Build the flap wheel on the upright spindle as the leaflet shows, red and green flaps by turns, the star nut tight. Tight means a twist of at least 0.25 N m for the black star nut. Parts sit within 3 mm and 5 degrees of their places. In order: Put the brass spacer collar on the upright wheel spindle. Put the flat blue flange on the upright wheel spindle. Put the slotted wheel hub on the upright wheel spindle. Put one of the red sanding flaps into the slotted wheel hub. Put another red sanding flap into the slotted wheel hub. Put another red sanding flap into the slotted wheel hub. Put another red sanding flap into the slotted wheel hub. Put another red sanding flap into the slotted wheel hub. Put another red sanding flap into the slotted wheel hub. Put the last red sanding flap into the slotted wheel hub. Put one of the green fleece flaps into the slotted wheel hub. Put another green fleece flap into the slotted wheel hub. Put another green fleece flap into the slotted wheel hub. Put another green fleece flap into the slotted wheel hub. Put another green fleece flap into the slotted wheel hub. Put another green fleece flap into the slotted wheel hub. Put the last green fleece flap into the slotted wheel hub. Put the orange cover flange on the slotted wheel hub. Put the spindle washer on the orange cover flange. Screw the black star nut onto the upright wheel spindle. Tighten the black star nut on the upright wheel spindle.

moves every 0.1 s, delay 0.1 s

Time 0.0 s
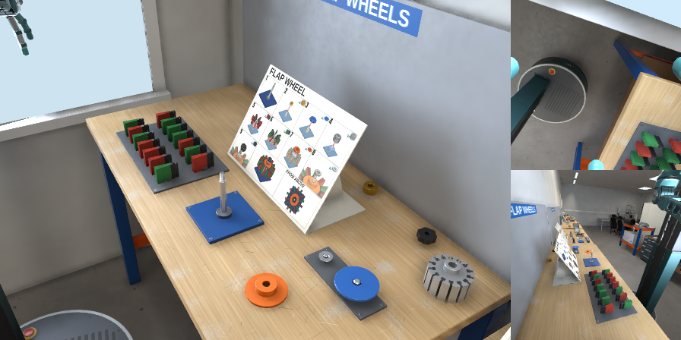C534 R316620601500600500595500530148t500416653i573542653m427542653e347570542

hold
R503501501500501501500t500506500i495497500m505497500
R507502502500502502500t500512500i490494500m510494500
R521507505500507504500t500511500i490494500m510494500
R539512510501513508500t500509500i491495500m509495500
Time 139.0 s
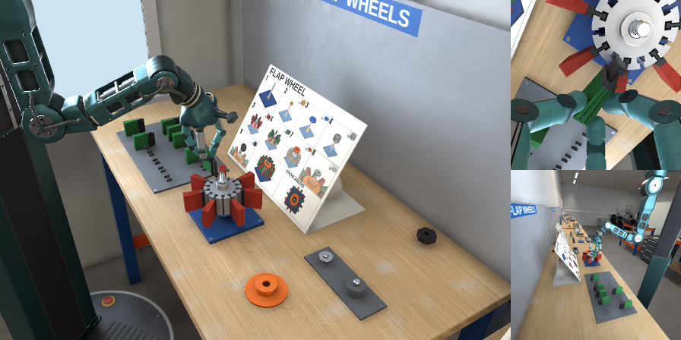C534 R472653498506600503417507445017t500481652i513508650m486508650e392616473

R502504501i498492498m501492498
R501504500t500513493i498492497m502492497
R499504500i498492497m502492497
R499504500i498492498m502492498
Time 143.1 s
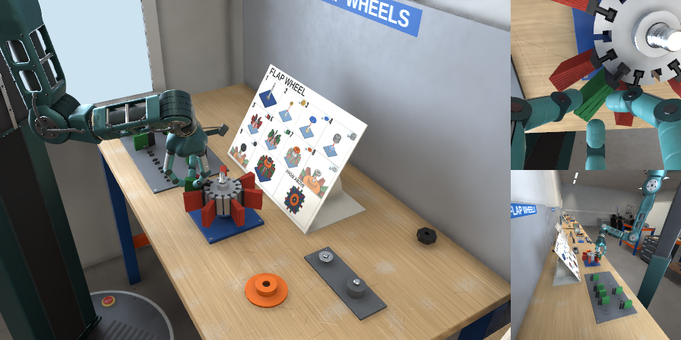C534 R463663485498600502493502400028t500475652i518511651m482511651e398615472

R495493550500483500500m497502501
R494498561499480500500i500500501
R493500565500479499500
R493503566500478499500i497498500
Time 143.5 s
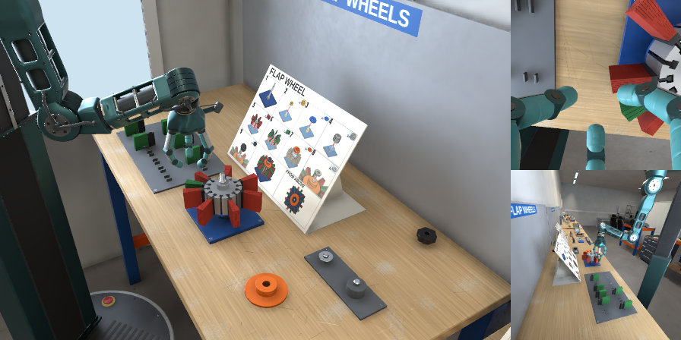C534 R461659504498600500515500401042t500471652i527516652m476514652e401615475

R493507566501478500500
R493517562501479500500
R494529554501482499500
R496531539501487499500
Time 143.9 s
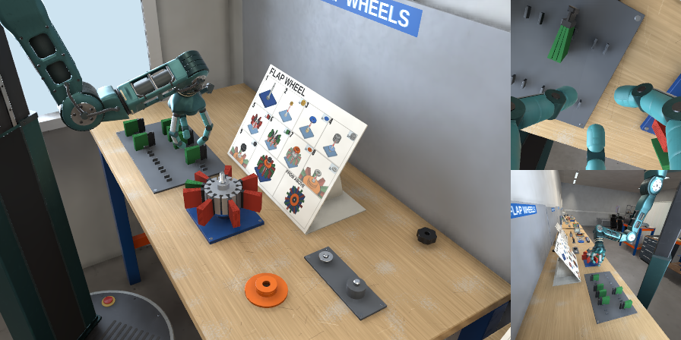C534 R457662530499600499544499410040t500471652i525514652m476514652e408613483

R498524523501492500500
R499514510
R500506502
hold
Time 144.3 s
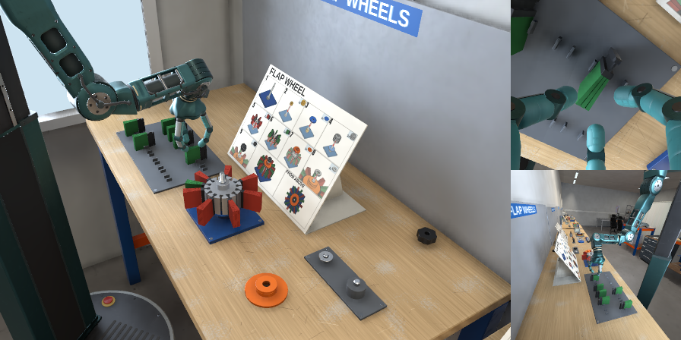C534 R456673542500600499556499417040t500471652i525514652m476514652e412611489

hold
R500501500
R500505500501499499500t500504500i496498500m504498500
R501510500
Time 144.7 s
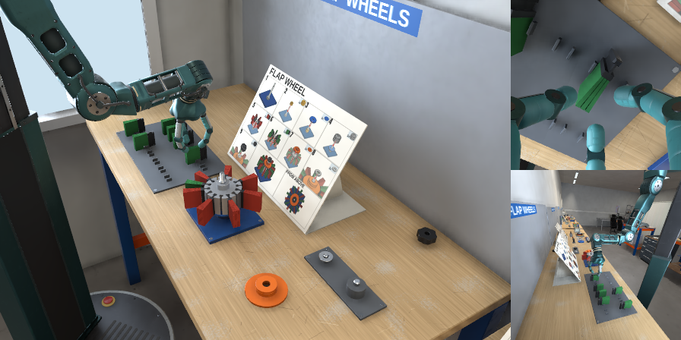C534 R456673542500600500556500417040t500471652i525514652m476514652e412611489

R501511499t500504500i496498500m504498500
R500509499t500504500i496498500m504498500
R500506500t500504500i496498500m504498500
Rt500504500i496498500m504498500
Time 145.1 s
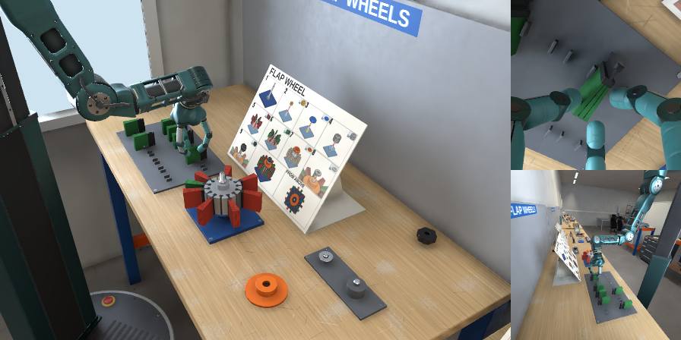C534 R456677542500600500557500418030t500476652i520512652m480511652e412611489

R500501500t500504500i496498500m504498500
Rt500504500i496498500m504498500
Rt500499500i496497500m502499500
R500500500i495497500m499500500
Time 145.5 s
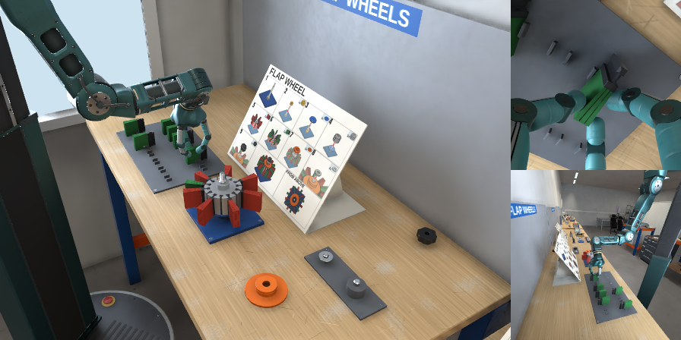C534 R456678542501600500557500418021t500480652i516509653m484509653e412611489

Ri497498500
Rt500506498i496498497m506497497
R500499500t500511496i492495494m512493494
R500497500t500513495i489493493m514492493
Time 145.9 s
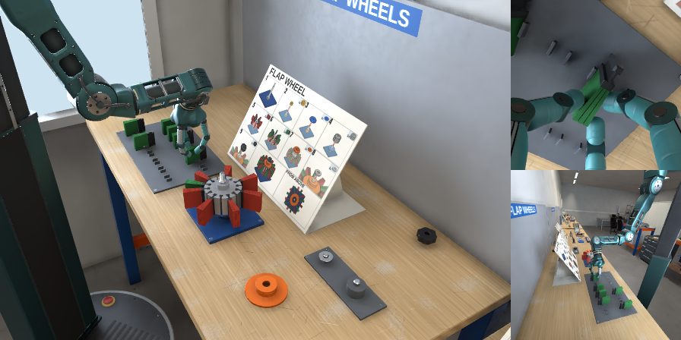C534 R456678542500600500557500418019t500479652i513507653m485509652e412611489

R500493499i490494494m511493494
R501487498500502500500i493495496m509494495
R503475493500508500500i494495496m507495496
R505464487501515500500i495495497m507494496
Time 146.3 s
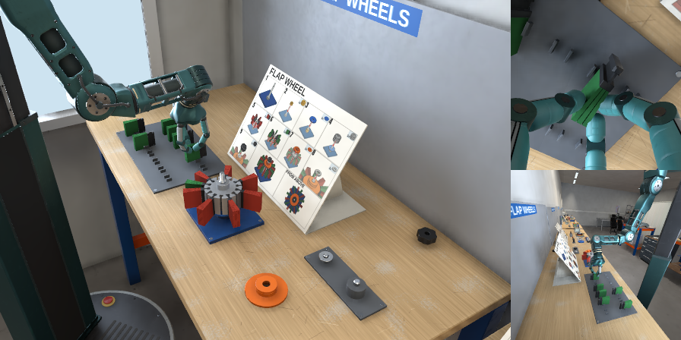C534 R456675542500600500556500417013t500480652i510506650m489506651e412611489

R508458480501523500500i495495497m507494496
R510457474501529501500i495494497m506494496
R511467471501533501500i495494497m506493496
R511479471501534501500i496494497m506493496
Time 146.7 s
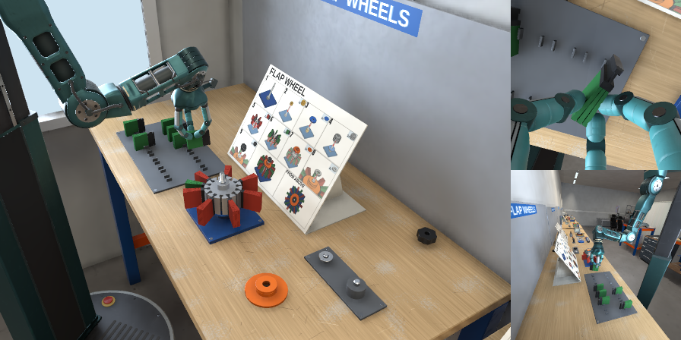C534 R460659534501600502529502404013t500480652i510506650m489506651e408613484

R511490471500535500500i496493497m506493496
R511496471500535500500i496493497m505492496
R511500471501534499500i497493497m505492496
R512500471501534499500t500513494i497493497m505492496
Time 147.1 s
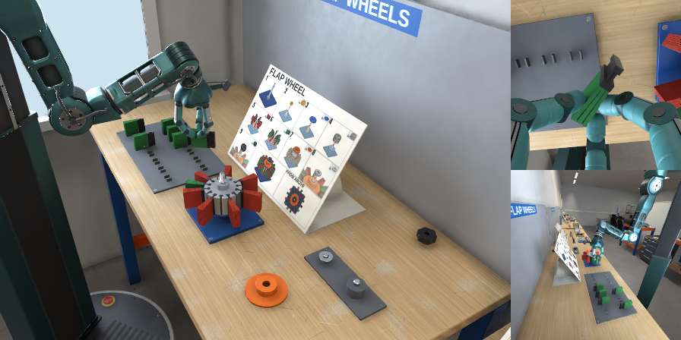C534 R464653522501600503480503402013t500480652i510506651m489506651e402615478

R512500471500534499500i497492497m505492496
R512500471500534499500i497492497m505492496
R511501471500534499500i498492497m504492496
R510500473500532499500i498492497m504492496
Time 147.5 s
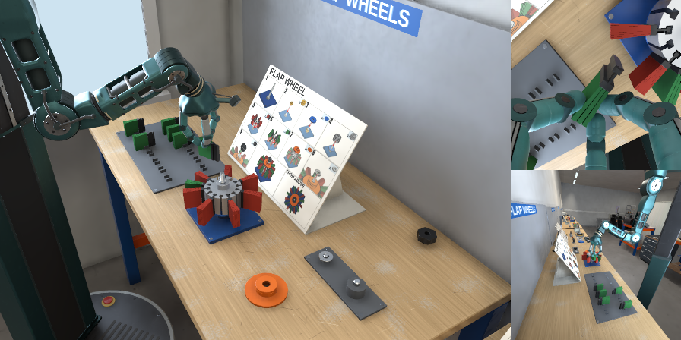C534 R470653510503600503436505424013t500480652i510506651m489506651e397616475

R509500478500526499500i498492497m504491496
R507500484500519499500i499492498m504491497
R504501491499511499500i499492498m503491497
R501501496499505499500i499492498m503491497
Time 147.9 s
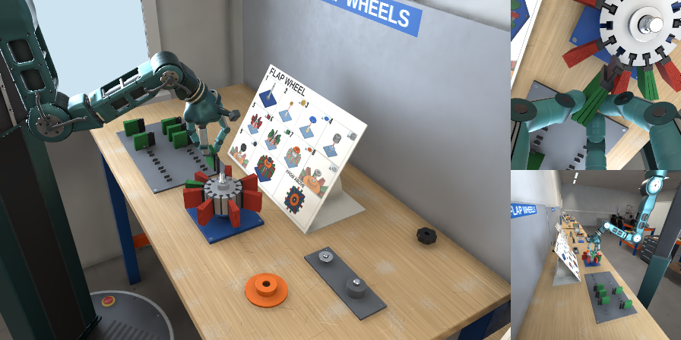C534 R474653501505600503412506453013t500480652i510506650m489506651e394616474

R500502499t500514494i499492498m503491497
Ri499492498m503491497
R500501500i499492498m503491497
Ri498492497m503491496
